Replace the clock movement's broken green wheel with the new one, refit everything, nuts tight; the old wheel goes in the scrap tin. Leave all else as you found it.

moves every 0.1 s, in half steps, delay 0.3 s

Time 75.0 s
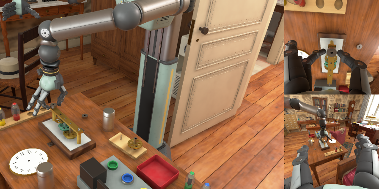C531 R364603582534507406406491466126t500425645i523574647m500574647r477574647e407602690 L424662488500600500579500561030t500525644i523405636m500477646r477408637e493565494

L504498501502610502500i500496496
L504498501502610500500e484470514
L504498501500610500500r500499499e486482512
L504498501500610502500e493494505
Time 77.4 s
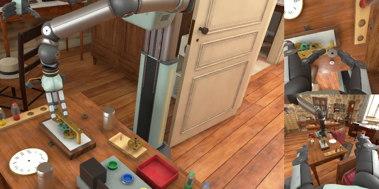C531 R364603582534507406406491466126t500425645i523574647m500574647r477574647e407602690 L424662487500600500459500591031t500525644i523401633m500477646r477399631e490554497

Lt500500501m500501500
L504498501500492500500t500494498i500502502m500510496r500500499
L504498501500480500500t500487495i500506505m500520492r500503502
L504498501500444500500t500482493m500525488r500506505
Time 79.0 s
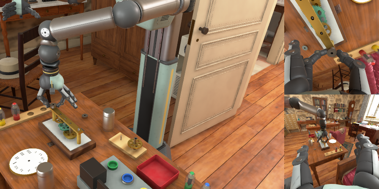C531 R364603582534507406406491466126t500425645i523574647m500574647r477574647e407602690 L424662488500600500405500467021t500521644i523412641m500482646r477412640e493564494

L505498497500392498500e493504507
L505498497500390498500e491494509
L504496499498390500500r500503501
L504498499500388500500e497502504
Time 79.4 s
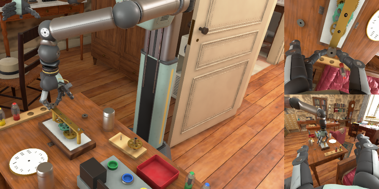C531 R364603582534507406406491466126t500425645i523574647m500574647r477574647e407602690 L424662488500600500459500409021t500520644i523413641m500482646r477417643e493565494

L506498499500390500500e493498503
L506498499500392498500e493498507
L506498499500392498500e495502507
L506498501500390500500e495498503
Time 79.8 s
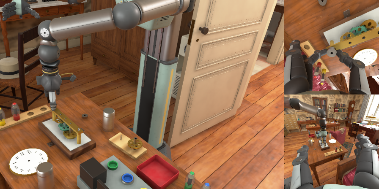C531 R364603582534507406406491466126t500425645i523574647m500574647r477574647e407602690 L424662488500600500540500408021t500520644i523413641m500482646r477421645e493565494

L506498501500390500500
L506498501500392500500e493502503
L504498501500392498500e491498509
L504498503500390498500e493500509
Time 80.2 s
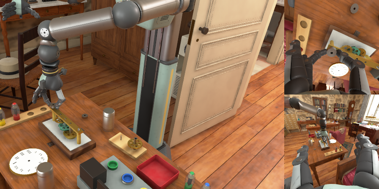C531 R364603582534507406406491466126t500425645i523574647m500574647r477574647e407601690 L424662488500600500594500466021t500520644i523413641m500482646r477421645e493564494

L504498503500392500500e493502505
L504498501500390500500
L504498501500396500500t500488496m500520492r500501500
L504498501500432500500t500496499m500507498
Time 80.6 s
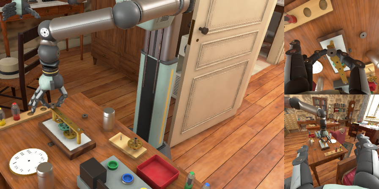C531 R364603582534507406406491466126t500425645i523574647m500574647r477574647e407602690 L424662488500600500589500545021t500520644i523413641m500482646r477421645e493565494

L504498503500468500500t500501500m500499500r500499500
L502498502500490500500r500499500
hold
Lt500501500m500500499
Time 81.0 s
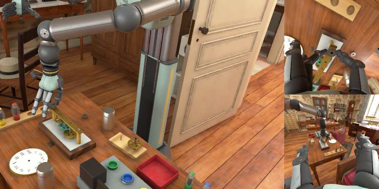C531 R364603582534507406406491466126t500425645i523574647m500574647r477574647e407601690 L424662488500600500538500593022t500521645i523413641m500481646r477422645e494568494

Lt500502500m500498500
Lt500503500
L504498501m500498500
L504498501500506500500t500501500i500496497r500493497
L504498499500544502500i500492494r500486492
L504498501500586502500i500492494m500499500r500485491e494480501
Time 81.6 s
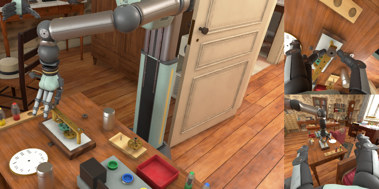C531 R364603582534507406406491466126t500425645i523574647m500574647r477574647e407601690 L424662488500600500536500593028t500524645i523413641m500478646r477421645e493568494

L504498501500606500500i500490492r500488492
L504496501500610500500t500501500i500491493r500489491
L504496501502608500500i500493494r500492493e488474510
L504498501500608500500r500494495
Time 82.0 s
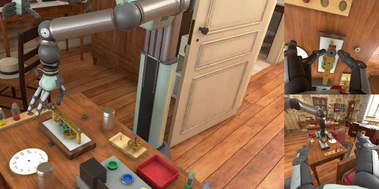C531 R364603582534507406406491466126t500425645i523574647m500574647r477574647e407602690 L424662488500600500571500570030t500525645i523406636m500477646r477408638e494566494

L504498501500612502500i500498498r500496497
L504500501500610502500
L504498499500610502500
L504498501500608500500
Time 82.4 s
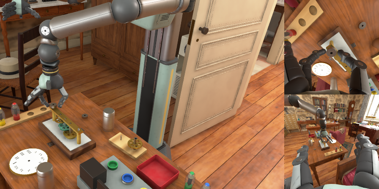C531 R364603582534507406406491466126t500425645i523574647m500574647r477574647e407601690 L424661488500600500600500496031t500526645i523399630m500477646r477399630e492560495

L504498501500610500500e491494509
L502498500500610502500e495504507
L504498499500608502500e498502502
L504498499500610502500e498502502
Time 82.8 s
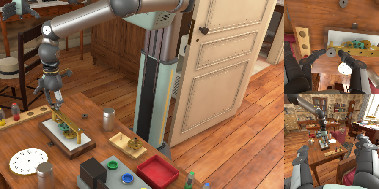C531 R364603582534507406406491466126t500425645i523574647m500574647r477574647e407602690 L424661488500600500565499424031t500526645i523398629m500477646r477397629e491555496

L504498499500608500500e493504505
L504498501500612500500e493504505
L502496500500610502500e495502505
L502498500500604502500t500499500m500501500e495500503
